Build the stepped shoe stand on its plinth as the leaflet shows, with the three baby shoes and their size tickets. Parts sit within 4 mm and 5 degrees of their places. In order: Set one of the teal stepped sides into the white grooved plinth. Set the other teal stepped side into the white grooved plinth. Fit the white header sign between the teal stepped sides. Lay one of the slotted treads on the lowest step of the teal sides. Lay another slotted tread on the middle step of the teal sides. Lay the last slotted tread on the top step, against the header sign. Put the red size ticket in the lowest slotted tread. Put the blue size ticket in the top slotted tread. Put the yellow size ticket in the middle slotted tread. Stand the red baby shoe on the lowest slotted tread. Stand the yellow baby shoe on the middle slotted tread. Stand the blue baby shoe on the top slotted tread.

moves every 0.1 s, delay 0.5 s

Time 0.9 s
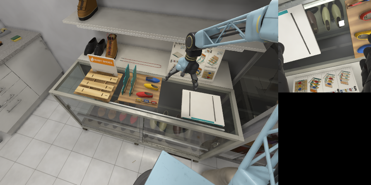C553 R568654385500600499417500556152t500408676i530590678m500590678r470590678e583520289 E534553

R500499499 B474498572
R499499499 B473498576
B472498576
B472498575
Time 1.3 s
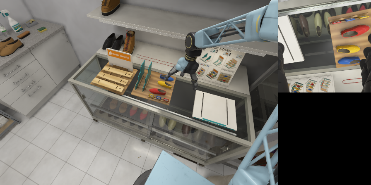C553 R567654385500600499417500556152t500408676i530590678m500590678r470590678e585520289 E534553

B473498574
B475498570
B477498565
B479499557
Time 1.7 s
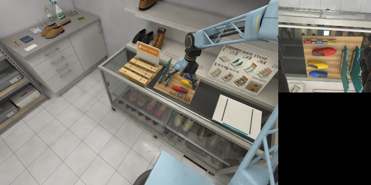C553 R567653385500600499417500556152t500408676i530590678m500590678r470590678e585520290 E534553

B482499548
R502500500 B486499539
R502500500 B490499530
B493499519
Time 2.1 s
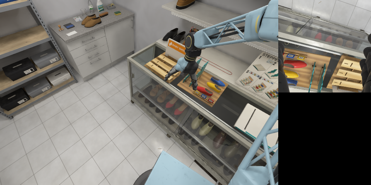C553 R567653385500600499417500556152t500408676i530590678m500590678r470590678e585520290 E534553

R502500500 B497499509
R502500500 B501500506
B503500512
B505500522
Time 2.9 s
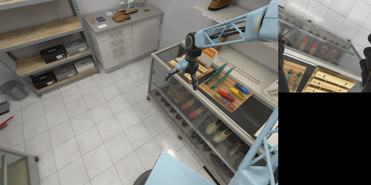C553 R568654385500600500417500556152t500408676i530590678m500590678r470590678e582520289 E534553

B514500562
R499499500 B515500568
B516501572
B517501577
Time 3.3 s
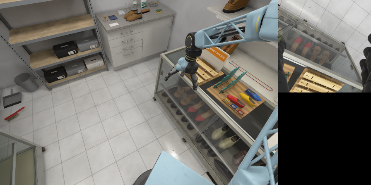C553 R567654385500600499417500556152t500408676i530590678m500590678r470590678e583520288 E534553

B518501579
B518501581
B518501583
B518501583
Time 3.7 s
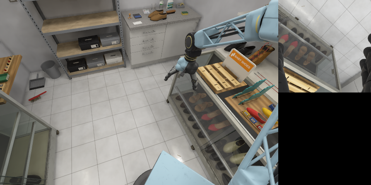C553 R567653385500600499417500556152t500408676i530590678m500590678r470590678e584520288 E534553

B519501582
B518501579
B517501576
B516501572
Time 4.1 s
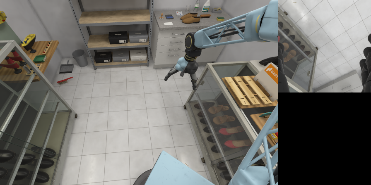C553 R567654385500600499417500556152t500408676i530590678m500590678r470590678e584520288 E534553

R500500499 B515501567
B513501560
B512501552
B510501545
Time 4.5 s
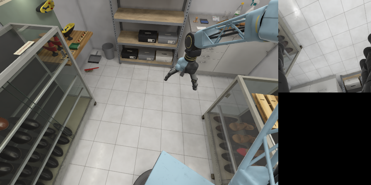C553 R567654385500600499417500556152t500408676i530590678m500590678r470590678e583520288 E534553

R501500500 B509500537
R501500500 B507500527
R502499499 B505500518
B502500510
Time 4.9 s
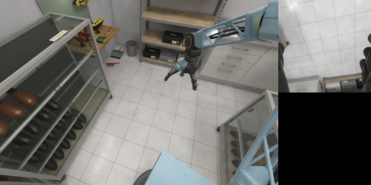C553 R567654385500600499417500556152t500408676i530590678m500590678r470590678e583520288 E534553

R501499499 B501500501
R501500500 B502500492
B504500484
B507500478
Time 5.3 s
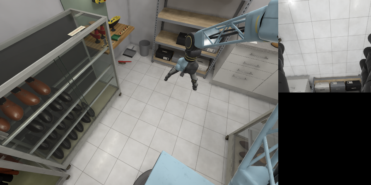C553 R567654385500600499417500556152t500408676i530590678m500590678r470590678e582520289 E534553

B509500472
R501500500 B511500465
B513500458
B515499453
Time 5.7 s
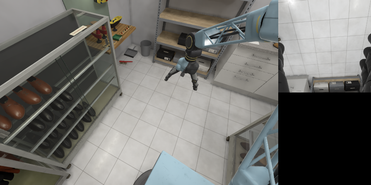C553 R568653385500600499417500556152t500408676i530590678m500590678r470590678e582520289 E534553

B517499447
B518499442
R501500499 B520499438
B521499433
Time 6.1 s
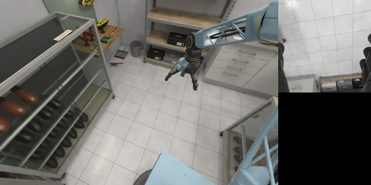C553 R568654385500600499417500556152t500408676i530590678m500590678r470590678e581520289 E534553

B523499429
R501500500 B523498425
R501499500 B524498422
B525498421
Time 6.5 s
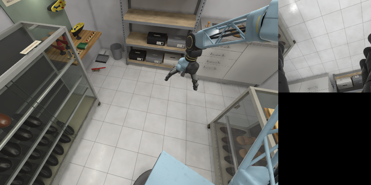C553 R568654385500600499417500556152t500408676i530590678m500590678r470590678e580520289 E534553

B526498421
B526498419
B526498418
B526498418
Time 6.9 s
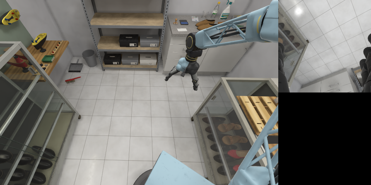C553 R569654385500600499417500556152t500408676i530590678m500590678r470590678e580520289 E534553

B525498419
B525498421
B524498424
B523498427
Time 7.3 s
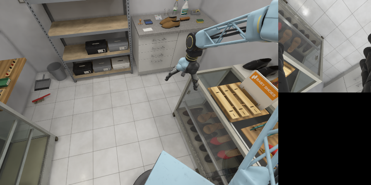C553 R569654385500600499417500556152t500408676i530590678m500590678r470590678e580520289 E534553

B522498430
B521498433
B520498438
B518498443
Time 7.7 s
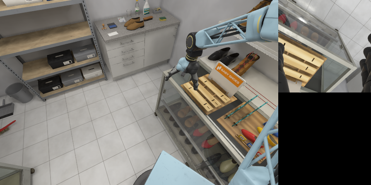C553 R569653385500600499417500556152t500408676i530590678m500590678r470590678e580520289 E534553

R499500499 B516499449
B514499455
B513499460
B511499466
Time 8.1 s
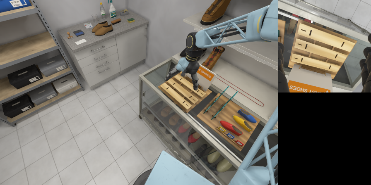C553 R569654385500600499417500556152t500408676i530590678m500590678r470590678e580520289 E534553

R500500500 B508499473
R498499500 B506499480
B504499486
R499500500
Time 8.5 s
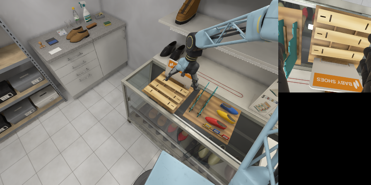C553 R568654385500600499417500556152t500408676i530590678m500590678r470590678e581520289 E534553

hold
hold
hold
hold
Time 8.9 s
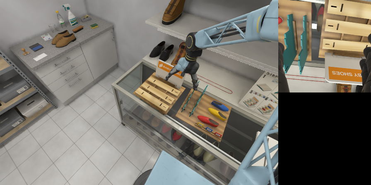C553 R568653385500600499417500556152t500408676i530590678m500590678r470590678e582520289 E534553

B500500500 E493500
E472500
E439500
E405500
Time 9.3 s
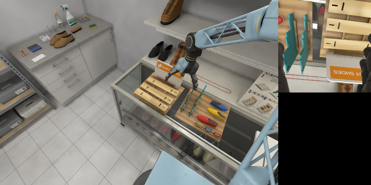C553 R568654385500600499417500556152t500408676i530590678m500590678r470590678e582520289 E534553

E381500
E372500
E381500
E407500
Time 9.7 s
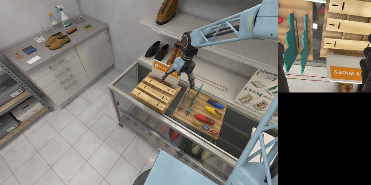C553 R559654388500600499414500552152t500408676i530590678m500590678r470590678e579520294 E531553

E443500
hold
hold
hold
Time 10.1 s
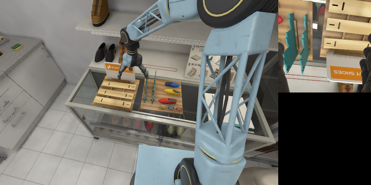C553 R480654398500600499400500506152t500408676i530590678m500590678r470590678e541520323 E503553

hold
hold
hold
R500499500
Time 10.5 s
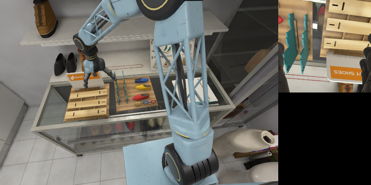C553 R438654388500600500402500481152t500408676i530590678m500590678r470590678e516520331 E489553

R500494500e500495500
R500487500e500487500
R500479500e500480499
R500474499e501477498
R500475500e501477499
R501476500e501478500
R501478500e500479500
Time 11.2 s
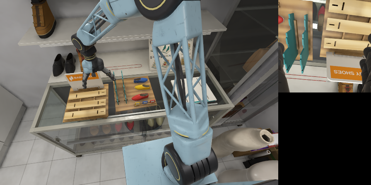C553 R437653388500600499402500480152t500408676i530590678m500590678r470590678e516520331 E488553

R500480500e500479500
R500484500e498480502
R500490500e498486503
hold
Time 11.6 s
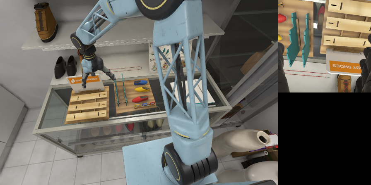C553 R437652388500600500402500480152t500408676i530590678m500590678r470590678e516519330 E488553

hold
hold
hold
hold
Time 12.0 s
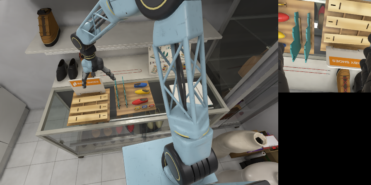C553 R437652388500600500402500480152t500408676i530590678m500590678r470590678e516519331 E488553

R501501501t500503500i500496500m500496500r500496500
R502503501t500507500i500493500m500493500r500493500
R502504502t500510500i500490500m500490500r500490500
R502504502t500511500i500490500m500490500r500490500
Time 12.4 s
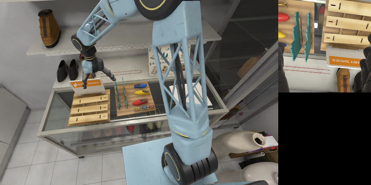C553 R437653388500600500402500480152t500408676i530590678m500590678r470590678e516520331 E488553

R502505503t500509499i500490499m500490499r500490499
R503506503t500508499i500490499m500490499r500490499
R503506503t500506500i500489500m500489500r500489500
R503507504500500501500t500506500i500489500m500489500r500489500
R504508504t500507500i500489500m500489500r500489500
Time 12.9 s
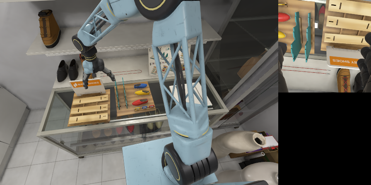C553 R438655388500600499402500480145t500414677i530583679m500583679r470583679e516520332 E488553

R505509505t500508500i500489500m500489500r500489500
R505509505t500509499i500489500m500489500r500489500
R504510505t500509499i500488500m500488500r500488500
R505511505t500510500i500488500m500488500r500488500
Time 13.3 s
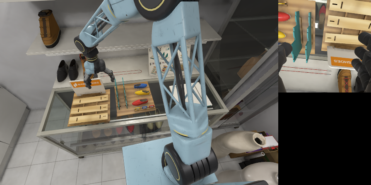C553 R439657389500600499402500480122t500424676i530570678m500570678r470570678e515521333 E488553

R506511506500500501500t500510500i500488500m500488500r500488500
R506511507t500510500i500488500m500488500r500488500
R506512506500501501500t500510500i500488500m500488500r500488500
R505513506t500510500i500488500m500488500r500488500
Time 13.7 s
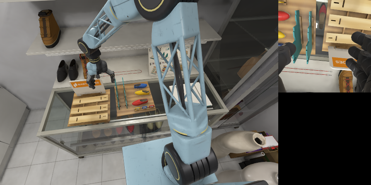C553 R440661391499600499402499480101t500432676i530557678m500557678r470557678e516522335 E488553

R505512506t500511500i500488500m500488500r500488500
R505511506t500512500i500488500m500488500r500488500
R506512505500500501500t500512500i500495500m500495500r500495500
R505512505t500512500i500495500m500495500r500495500
